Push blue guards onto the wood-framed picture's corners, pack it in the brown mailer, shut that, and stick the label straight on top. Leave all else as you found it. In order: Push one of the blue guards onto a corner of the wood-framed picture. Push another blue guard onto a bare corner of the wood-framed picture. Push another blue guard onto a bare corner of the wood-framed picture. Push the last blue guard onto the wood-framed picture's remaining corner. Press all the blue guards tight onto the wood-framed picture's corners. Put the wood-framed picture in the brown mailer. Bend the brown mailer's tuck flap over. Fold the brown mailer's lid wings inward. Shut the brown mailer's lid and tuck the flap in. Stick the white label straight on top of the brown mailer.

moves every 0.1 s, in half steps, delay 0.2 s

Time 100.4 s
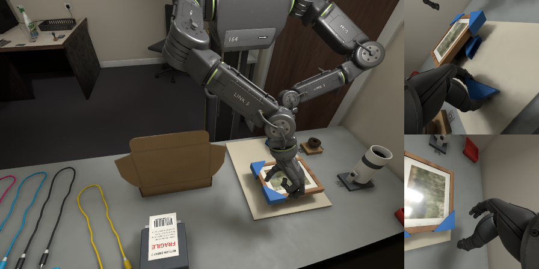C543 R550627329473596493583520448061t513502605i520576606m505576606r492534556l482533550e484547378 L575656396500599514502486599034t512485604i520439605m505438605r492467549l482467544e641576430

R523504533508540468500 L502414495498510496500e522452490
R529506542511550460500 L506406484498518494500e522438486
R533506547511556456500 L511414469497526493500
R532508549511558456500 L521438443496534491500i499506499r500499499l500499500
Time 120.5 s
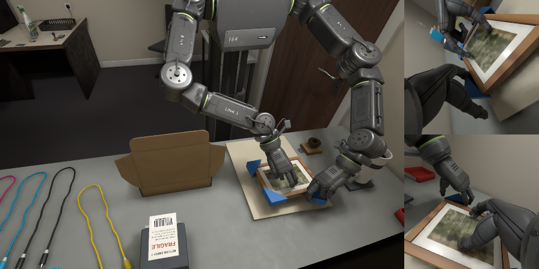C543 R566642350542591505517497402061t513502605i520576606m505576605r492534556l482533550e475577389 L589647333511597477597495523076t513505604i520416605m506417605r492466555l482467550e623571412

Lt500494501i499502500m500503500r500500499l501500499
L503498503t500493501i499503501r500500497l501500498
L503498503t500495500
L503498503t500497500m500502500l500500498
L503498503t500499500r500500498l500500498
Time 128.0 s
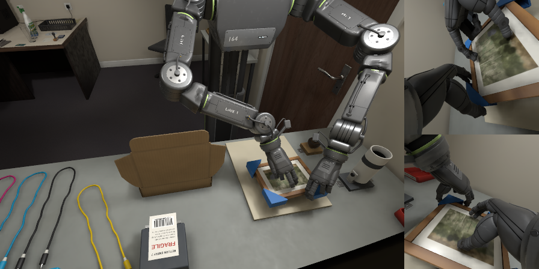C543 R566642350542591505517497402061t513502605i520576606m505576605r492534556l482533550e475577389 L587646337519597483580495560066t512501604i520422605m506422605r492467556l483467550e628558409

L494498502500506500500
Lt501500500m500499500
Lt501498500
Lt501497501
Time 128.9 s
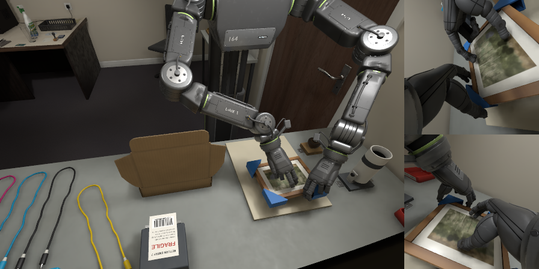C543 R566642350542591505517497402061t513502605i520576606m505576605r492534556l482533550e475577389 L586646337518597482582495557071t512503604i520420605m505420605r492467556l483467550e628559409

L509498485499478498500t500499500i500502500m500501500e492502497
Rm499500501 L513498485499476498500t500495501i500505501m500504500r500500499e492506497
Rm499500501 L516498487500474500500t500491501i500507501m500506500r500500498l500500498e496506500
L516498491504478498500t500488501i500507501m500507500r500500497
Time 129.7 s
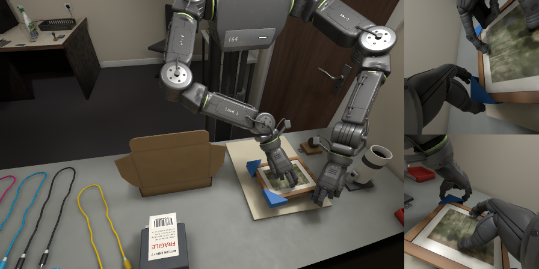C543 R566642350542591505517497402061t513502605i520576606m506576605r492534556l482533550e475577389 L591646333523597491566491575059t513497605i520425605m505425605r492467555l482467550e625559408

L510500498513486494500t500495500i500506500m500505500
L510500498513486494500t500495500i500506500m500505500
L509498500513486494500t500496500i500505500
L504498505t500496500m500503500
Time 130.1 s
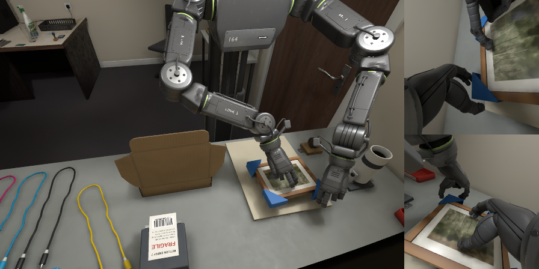C543 R566642350542591505517497402061t513502605i520576606m505576605r492534556l482533550e475577389 L592647333527596500559483579048t513492605i520432605m505432605r492467556l482467550e623559406

L496498511
L492498517t500493499i500504500m500504499r500500498l500500498
L491498519t500499500i500500501m501500500r499500500l500500499
L490498522i500499500l500499500
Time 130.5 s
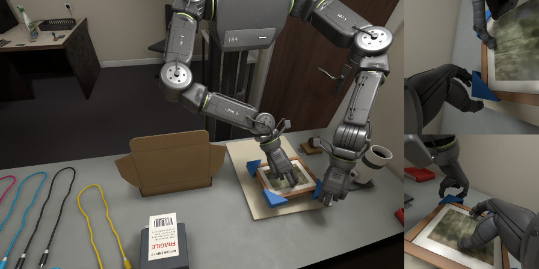C543 R566642350542591505517497402061t513502605i520576606m506576605r492534556l482533550e475577389 L593646334529596505555479581040t513487604i520435605m505435605r492467555l482467550e622558406

L491500524t500502500r500500501l500500501
L493500523
L494500522e504490500
Rm498500501 L492498517
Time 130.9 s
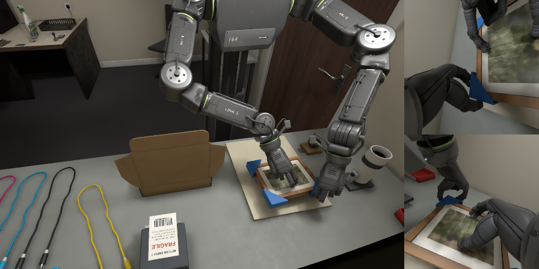C543 R566642350542591505517497402061t513502605i520576606m506576605r492534556l482533550e475577389 L591646338529596505555479581041t512487604i520435605m506434605r492467556l482467550e624557407

L492498512m499500500
L492498506t500499500
L491498504
hold
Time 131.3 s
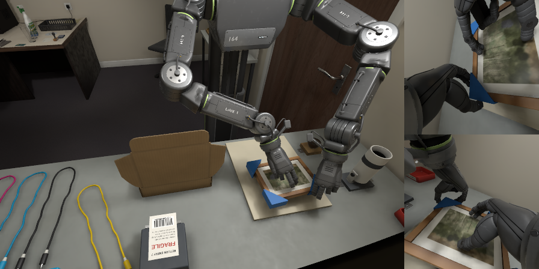C543 R566642350542591505517497402061t513502605i520576606m505576605r492534556l482533550e475577389 L590646340529596505555479581041t512488604i520434605m505434605r492467556l482467550e624556406

L494500502t501502500i500497500m500497500
Rm499501501 L502500499
L509498496i501497500
hold
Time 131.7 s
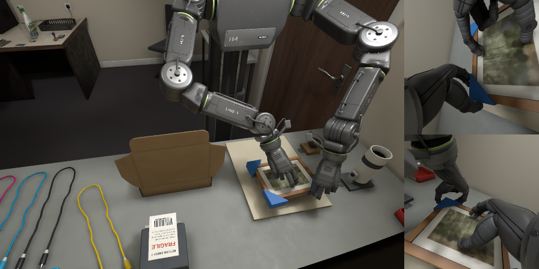C543 R566642350542591505517497402061t513502605i520576606m505576605r492534556l482533550e475577389 L590646339529596505555479581045t512490604i520432605m505432605r492467556l482467550e624556406

Rm499500500
L503500501i500501500
Rm499500500
hold
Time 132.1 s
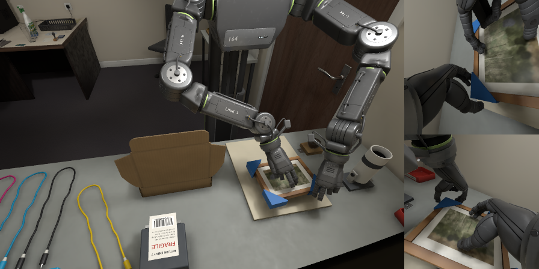C543 R566642350542591505517497402061t513502605i520576606m505576605r492534556l482533550e475577389 L591646339529596505555479581046t513490604i520431605m505432605r492467556l482467550e624556406

R499502503m500500501 Lt500502500i500498500m500497500
R499492503 L504494498500498500500t500507500i500493500m500493500
R497478503503502501500t500502500i500499500m500498501 L510484498t500502500i500497500m500498500
R490460507504506500500t500503500i500501500m500498500e486476489 L508450503497494503500t500506500i500495500m500495500
R474450511504514500500t500505500i500499500m500497499r500500498l500500498e474472490 L500420520496490506500
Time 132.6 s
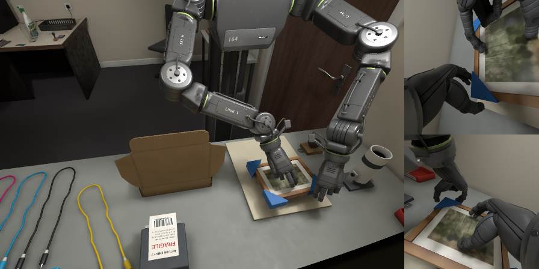C543 R566641350542591505517498401061t513502605i520576606m505576606r492534556l482533550e474577388 L592646338529596505555479581055t513494604i520427605m505427605r492467556l482467550e624556407

R449458522512530502500t500501500r499500500l500500499 L486416548494480511500
R421476534517546504500t500504500i500494500m500495500r500500501l500500501 L471434578493472518500t500501500
R402492540521558504500t500504500i500490500m500495500r500500501l500500501 L460460604491466524500
R393500544524564505500m500495500e443508525 L453474617490462526500
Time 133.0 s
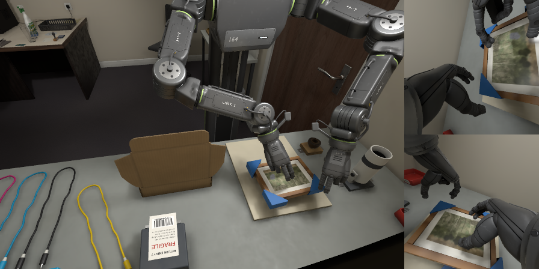C543 R559634352542591504502504400055t513506605i520574606m505572605r491534555l482533549e468573388 L590634344523597505548485587061t513497604i520425605m505424605r492467556l482467550e634548411

R394502542524564505500t500504500i500497500m500495500e447504523 L453484618490460526500
R402504540522558506500t500504500i500499500m500497500e454502520 L455486611490460526500
R424502531517546504500i500497500r500500499e464496513 L465490589490468522500
R446502521512532503500t500501500i500499500r500499500e479494507 L475492563494476516500
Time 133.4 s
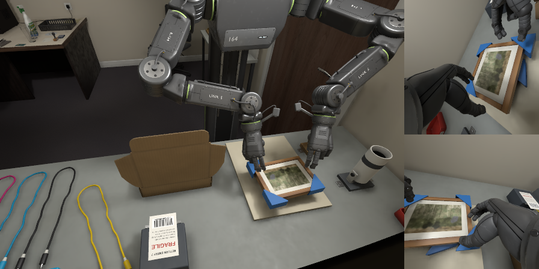C543 R541634359541591501466517408043t513511605i520566606m505566605r492534556l482533550e458575392 L582630363507600501528497596061t513497604i520425605m505424605r492467556l482467550e644552421

R470502511t500502500i500498500m500498500r500500499e492492501 L487496534
R487502506503508503500t500501500i500501500m500499500r500500501 L494500516500494504500
Rm501500500
Rm500501500
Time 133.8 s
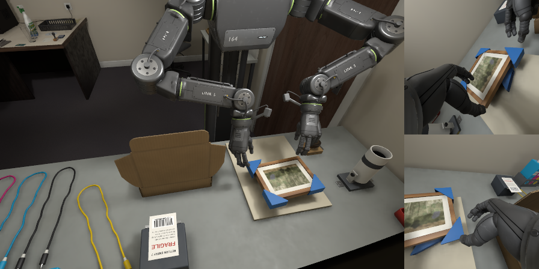C543 R534635362540592500453521414039t513513605i520565606m505565605r492534555l482533550e455573393 L578629371500600498518501598061t513497604i520425605m505424605r492467556l482467550e647556424

L499498503
R502500504
R504512509e508498494
R507528512e514498492
R510544513e517506495
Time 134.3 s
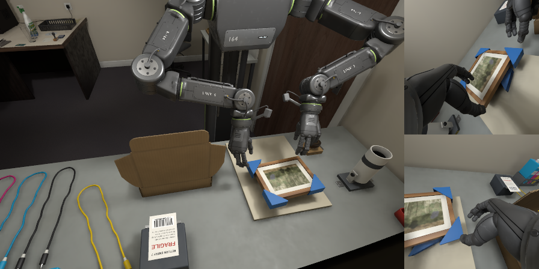C543 R534635362539592500452521415040t513513605i520565606m505566605r492534556l482533550e455574393 L578629371500600499517501598061t513497604i520425605m505424605r492467556l482467550e647556425

R508550509e518516501
R505552507e515522504
R505544502e515520504
R507530497499500498500e516514502
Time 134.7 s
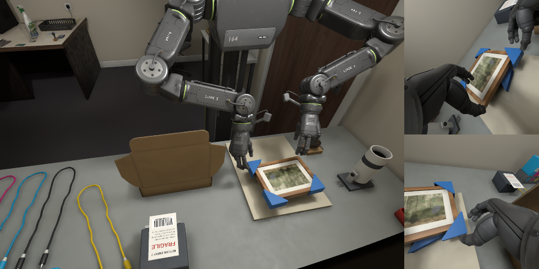C543 R536642363539592500452521415040t513513605i520565606m505566605r492534556l482533550e458575393 L578629371500600499518501598061t513497604i520425605m505424605r492467556l482467550e647556425

R513514490
R519504488
R520500485
R518498486
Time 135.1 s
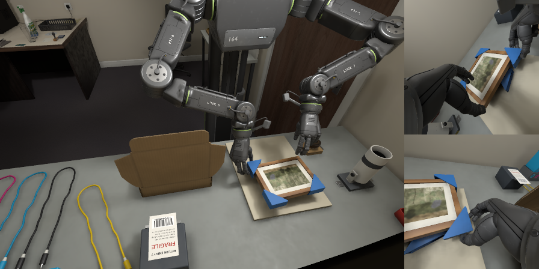C543 R537647362540592500452521415040t513513605i520565606m505566605r492534556l482533550e461577393 L578629371500600499518501598061t513497604i520425605m505424605r492467556l482467550e647556425

R515498489
R510498493
R507498497
Ri500500499
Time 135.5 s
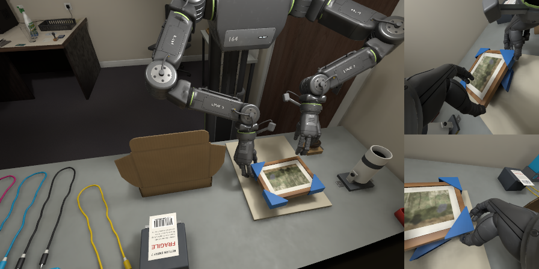C543 R540647360540592500452521415040t513513605i520566606m505566605r492534556l482533550e464578392 L578629371500600499518501598061t513497604i520425605m505424605r492467556l482467550e647556425

Rt500497500i500502499m500502500
R493500505t500492500i500507499m500506500
R487498510i500507500m500506500
R485500511t500496500i500504500
